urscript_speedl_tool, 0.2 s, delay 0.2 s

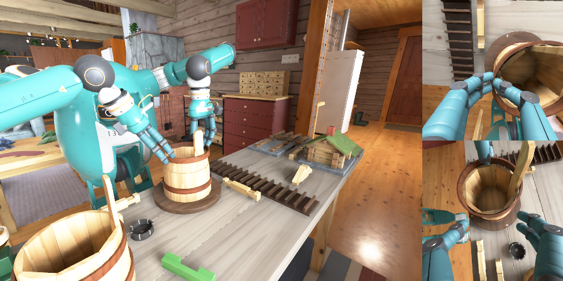R -147 190 499, 37 85 37, 63 6 -77, 84, tips 0 -51 146, 12 50 147, -12 50 147. L -28 207 610, 4 100 3, -72 6 -69, 0, tips 0 8 144, 12 -5 146, -12 -6 146. Base. Camera 364, 0 31 95, 100 1 0

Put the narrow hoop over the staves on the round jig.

speedl(in_tool([0.015, -0.002, 0.011, 0.00, 0.00, 0.00]), a=5) # right
rq_move(83) # right
set_thumb([0.000, 0.000, 0.000]) # right
set_index([0.000, 0.000, 0.000]) # right
set_middle([0.000, 0.000, 0.000]) # right
speedl(in_tool([-0.001, -0.001, -0.007, -0.02, 0.03, 0.09]), a=5) # left
rq_move(251) # left
set_thumb([0.000, 0.033, 0.011]) # left
set_index([0.000, -0.030, 0.009]) # left
set_middle([0.000, -0.028, 0.008]) # left
set_base([0.000, 0.000, 0.00])
